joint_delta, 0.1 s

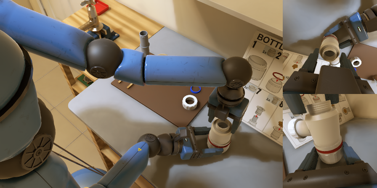R joints -21 -9 81 -87 -46 -79, 528 -212 30, 87 -43 -24, -44 -90 0, 67. L joints -43 53 37 0 -90 -119, 541 -217 139, 0 -1 -100, -32 95 -1, 62. Torso joints 698. Camera 135 -481 884, 30 54 -79, 81 -58 -9

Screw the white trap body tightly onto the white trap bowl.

R500500500499499501491 L499499502498501770500
